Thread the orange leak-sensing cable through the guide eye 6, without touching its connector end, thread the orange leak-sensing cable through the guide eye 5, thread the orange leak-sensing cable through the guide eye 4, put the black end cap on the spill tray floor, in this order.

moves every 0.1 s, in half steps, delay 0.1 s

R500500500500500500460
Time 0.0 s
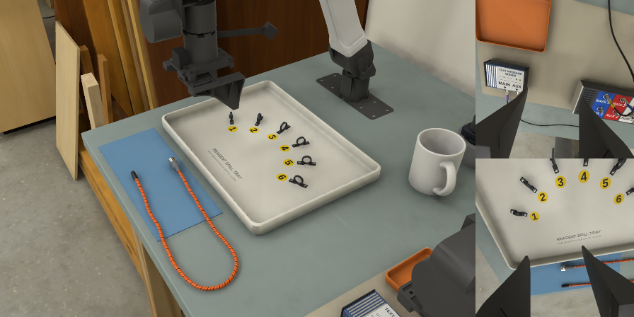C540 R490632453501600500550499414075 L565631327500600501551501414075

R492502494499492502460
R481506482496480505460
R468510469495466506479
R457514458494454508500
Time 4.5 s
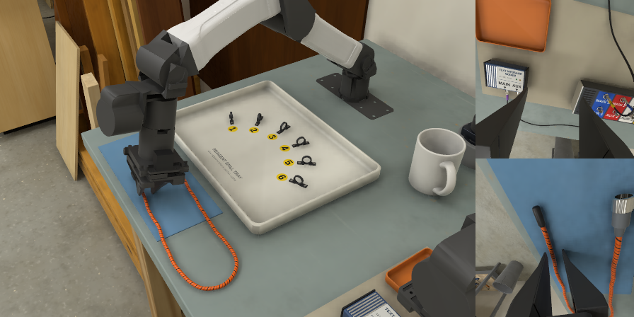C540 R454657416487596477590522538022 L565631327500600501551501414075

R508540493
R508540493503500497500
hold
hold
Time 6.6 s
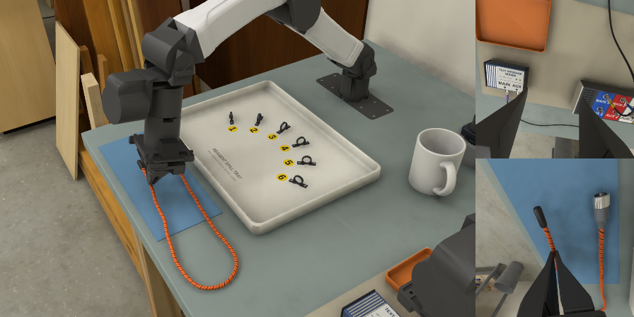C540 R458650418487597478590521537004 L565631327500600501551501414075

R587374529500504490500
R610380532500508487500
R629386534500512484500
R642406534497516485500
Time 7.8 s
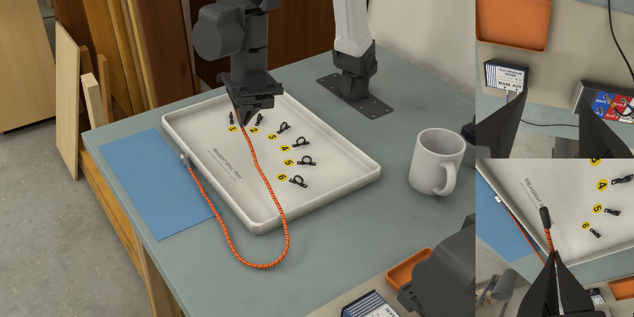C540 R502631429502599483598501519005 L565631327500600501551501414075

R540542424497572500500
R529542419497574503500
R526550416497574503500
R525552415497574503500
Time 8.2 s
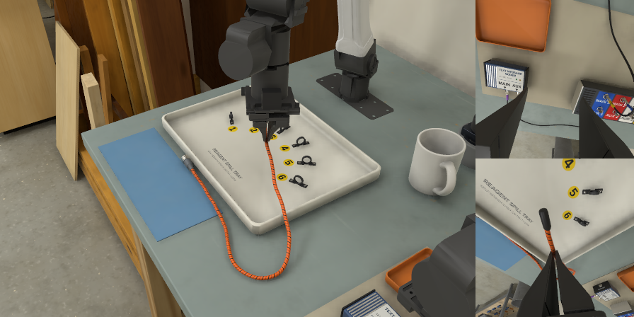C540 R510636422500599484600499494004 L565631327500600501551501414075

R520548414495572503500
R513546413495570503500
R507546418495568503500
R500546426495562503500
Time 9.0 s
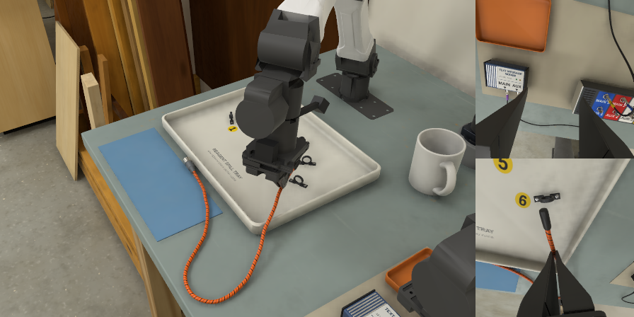C540 R514648407493599486586498448004 L565631327500600501551501414075

hold
R495508478
hold
hold
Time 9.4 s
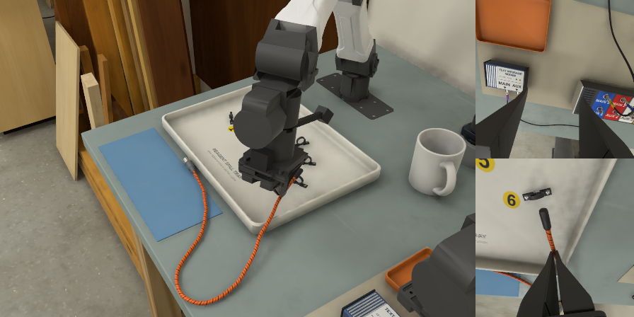C540 R514650406493599486583498444004 L565631327500600501551501414075

R490508484488496511500
R483510486478490521500
R475520490472488526500
R474522500469488526500
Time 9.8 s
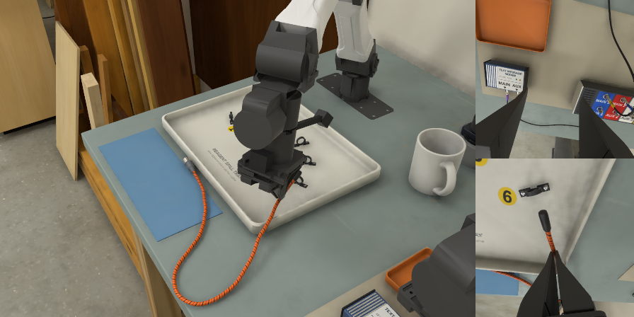C540 R513651405491598483583498444004 L565631327500600501551501414075

R476508498
R476496491478494518500
R480490487
hold
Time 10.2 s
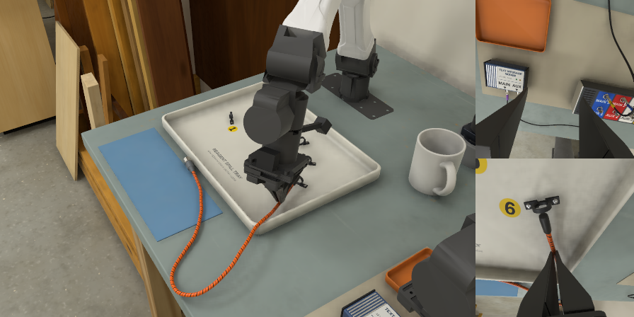C540 R513655407486596476585499447004 L565631327500600501551501414075

hold
R490490500
R492490501496500505500
hold
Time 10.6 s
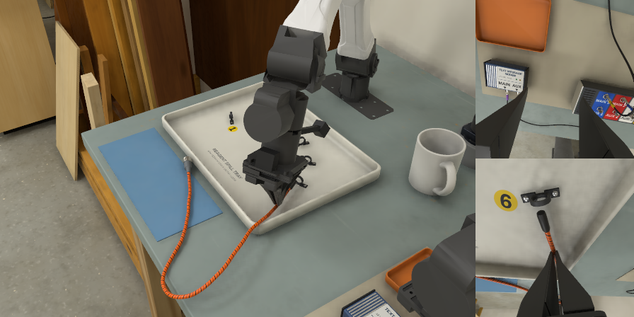C540 R512655406484595473585500448004 L565631327500600501551501414075

hold
hold
hold
hold
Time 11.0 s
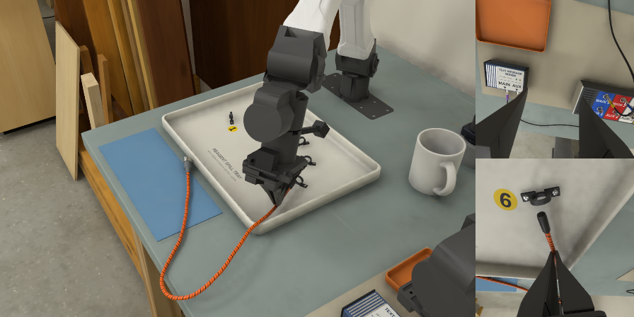C540 R512655406484595473585500448004 L565631327500600501551501414075

hold
R500494500494500501500
R505498497493502497500
R510498498
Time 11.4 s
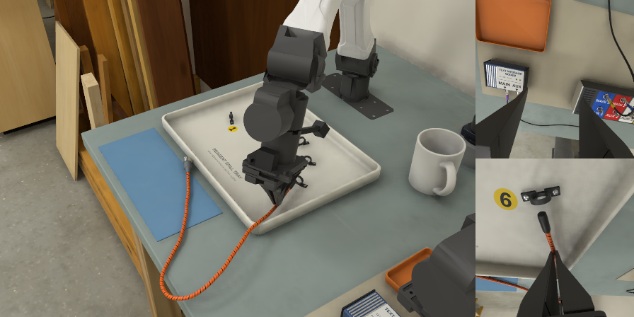C540 R512655406484595473585500448004 L565631327500600501551501414075

R510498500
hold
hold
hold
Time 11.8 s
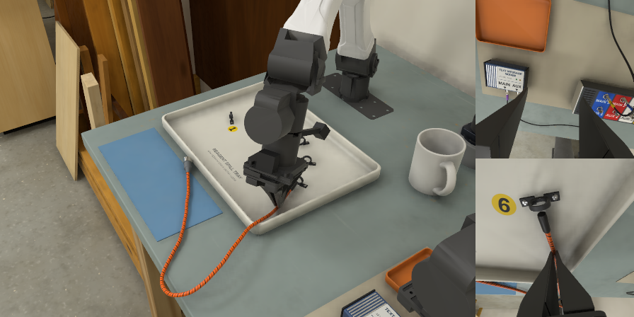C540 R513657406485595473585499448004 L565631327500600501551501414075

hold
hold
R503488497
R504488498491502498500
R507488503
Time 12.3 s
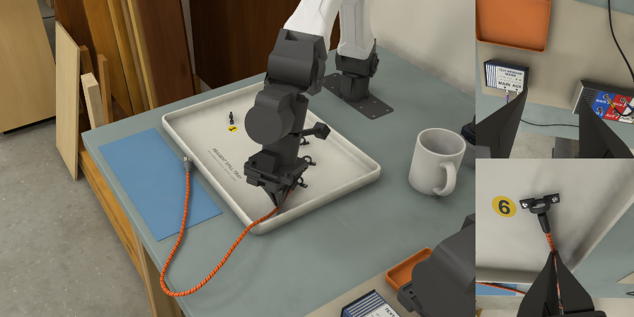C540 R513657406485595473585498448004 L565631327500600501551501414075

R511488509493500499500
R516488513493496499500
R520488516496490499500
R525488520497488500500
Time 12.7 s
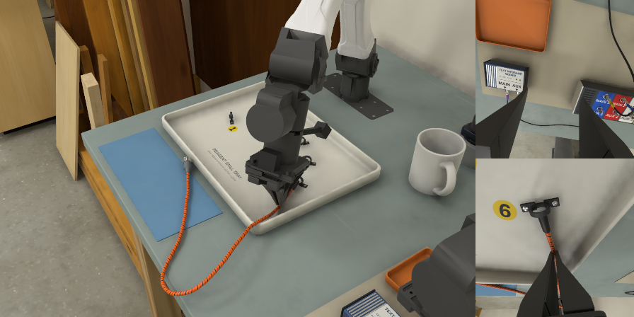C540 R514657407485595472585498448004 L565631327500600501551501414075

R525488523497486500500
R527486527497486500500
R530486529498486499500
R530486529498486499500
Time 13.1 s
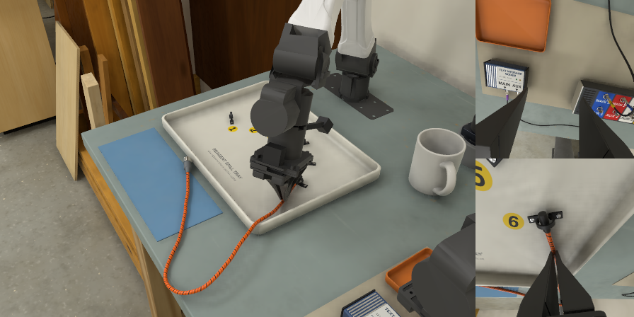C540 R516656411486595472587498450004 L565631327500600501551501414075

R530488529498484499500
R532488533500484497500
R536490539503484497500
R532490536503486497500
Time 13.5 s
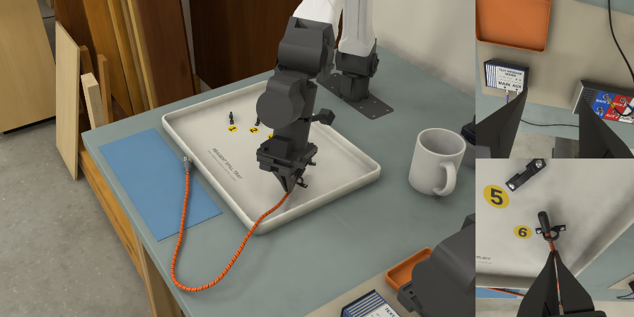C540 R519656415488595472588498453004 L565631327500600501551501414075

R529492531503488497500
R524494524
hold
R517496514503494497500
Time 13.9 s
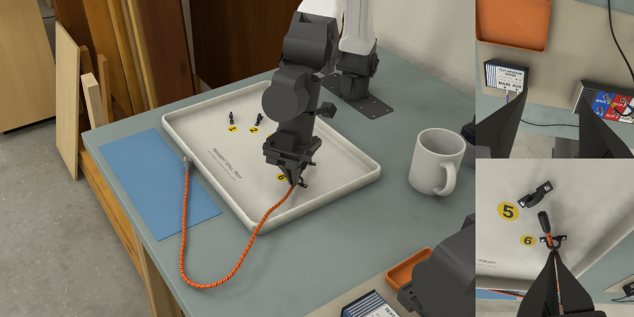C540 R521655418489596472590498457004 L565631327500600501551501414075

R517496511
hold
hold
R517494508500496497530
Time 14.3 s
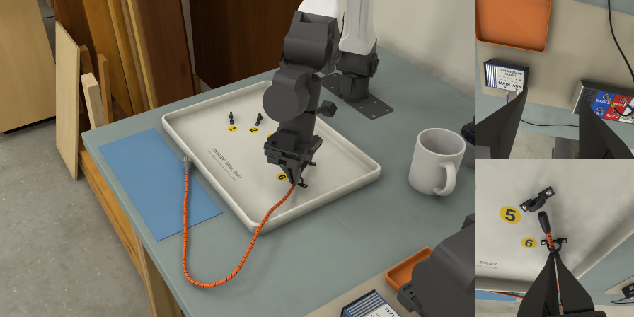C540 R521656419489596473590498457004 L565631327500600501551501414075

hold
hold
hold
hold
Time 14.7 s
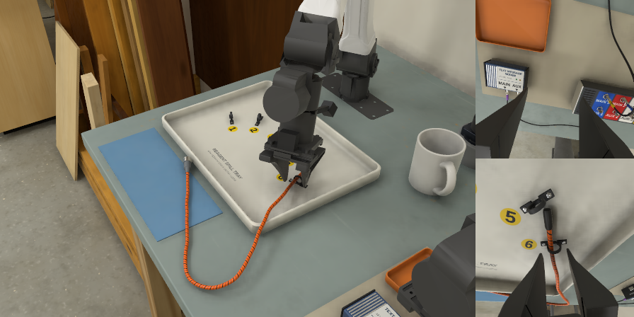C540 R522656419490596473590497457034 L565631327500600501551501414075

hold
R511494506496504502500
R508496509491512505500
R507496511487520510500
R502496507482528513500
R501496508479534517500
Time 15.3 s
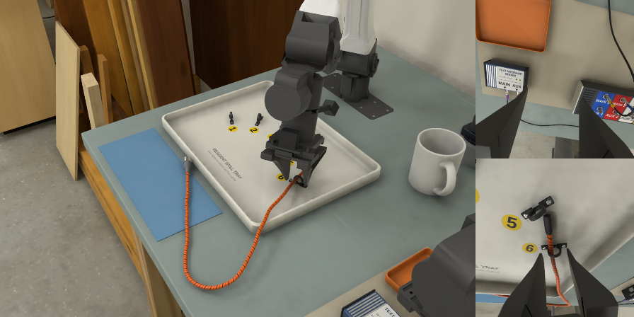C540 R523656421489596473589497455034 L565631327500600501551501414075

R504498511479534517500
R509500515
R512498514491516508500
R507496508493508505500
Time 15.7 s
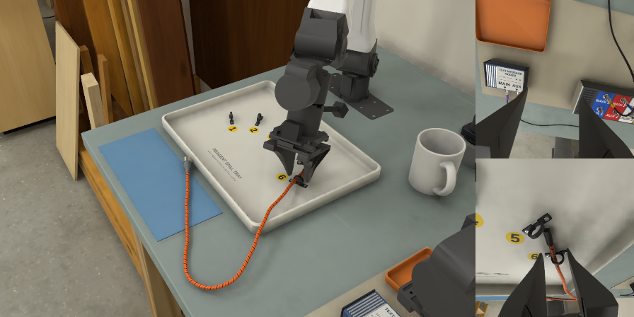C540 R524657424482593469584499445034 L565631327500600501551501414075

R503494500
hold
hold
R501494498496502502466
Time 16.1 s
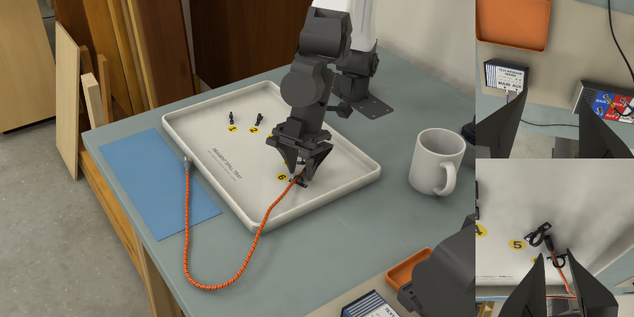C540 R525657426480593469582499443034 L565631327500600501551501414075

hold
hold
hold
hold
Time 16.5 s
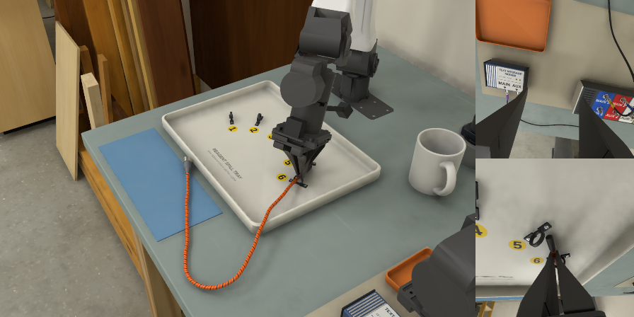C540 R525657426480593469582499443005 L565631327500600501551501414075

hold
R502494501500492500500
R502496501503484497500
R500496503505476494500
R500498503508466491500
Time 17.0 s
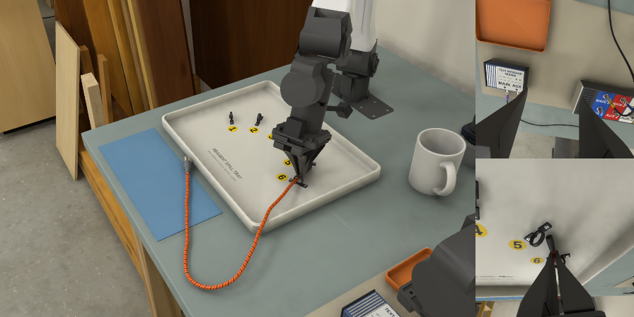C540 R525657426480593469583499444005 L565631327500600501551501414075

R499496504510460488500
R496496505512456489500
R493498502509466492500
R493500499507476495500
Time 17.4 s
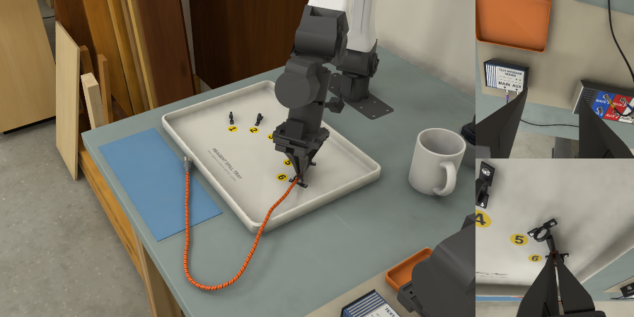C540 R524657426488594470590498457005 L565631327500600501551501414075

hold
R494500498
hold
R496500499501498498500
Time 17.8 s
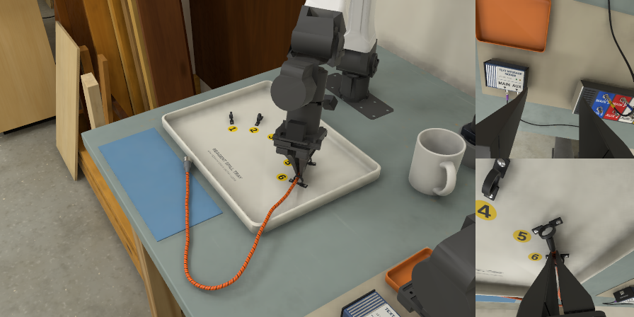C540 R524657426490595470593498462005 L565631327500600501551501414075

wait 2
R504498508503502500500
R510496516
R511498522504502501500
R510498529506500499500
R514498537508498496500
R519498541511494493500
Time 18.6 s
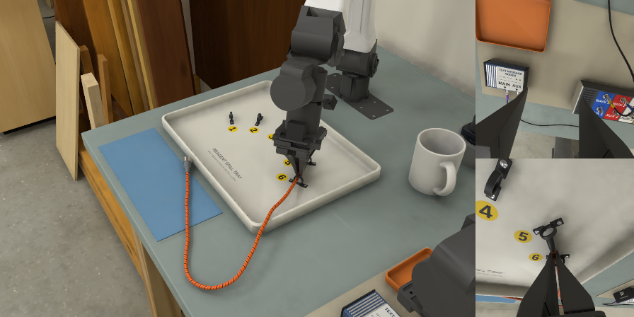C540 R524657426490595471593498462005 L565631327500600501551501414075

R521496545513490493500
R522494546515488491500
R517488539
R510484529
